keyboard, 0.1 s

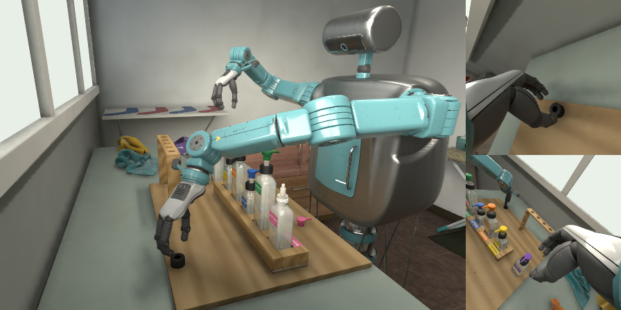R -19 135 1144, 12 98 -16, -79 0 -61, 44, tips 15 17 124, 24 77 125, 6 76 126. L -121 376 578, 0 100 0, 43 0 90, 45, tips 15 -17 124, 24 -77 125, 7 -77 125. Base. Camera 447, 0 28 96, 100 -2 0

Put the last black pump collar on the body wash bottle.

R> x1 L> a1 f6
